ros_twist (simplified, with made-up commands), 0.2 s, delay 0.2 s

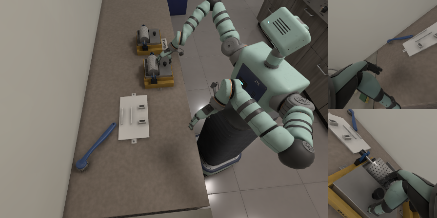R 365 -451 111, 2 0 -100, 95 -31 2, 59, tips 13 3 105, 18 75 105, 4 75 105. L 426 100 258, 0 1 -100, -99 -14 0, 81, tips 13 10 103, 18 -89 104, 3 -89 105. Base. Camera 712 388 950, -20 -50 -84, -92 39 -1

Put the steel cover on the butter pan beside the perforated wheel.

right_twist: {linear: {x: -0.003, y: 0.000, z: 0.032}, angular: {x: 0.00, y: 0.00, z: 0.00}}
right_gripper: {position: 0.060}
right_thumb: {thumb_x: 0.000, thumb_y: 0.000, thumb_z: 0.000}
right_index: {index_x: 0.000, index_y: 0.000, index_z: 0.000}
right_middle: {middle_x: 0.000, middle_y: 0.000, middle_z: 0.000}
left_twist: {linear: {x: 0.000, y: 0.000, z: 0.000}, angular: {x: 0.00, y: 0.00, z: 0.00}}
left_gripper: {position: 0.081}
left_thumb: {thumb_x: 0.000, thumb_y: 0.000, thumb_z: 0.000}
left_index: {index_x: 0.000, index_y: 0.000, index_z: 0.000}
left_middle: {middle_x: 0.000, middle_y: 0.000, middle_z: 0.000}
cmd_vel: {linear: {x: 0.000, y: 0.000}, angular: {z: 0.00}}
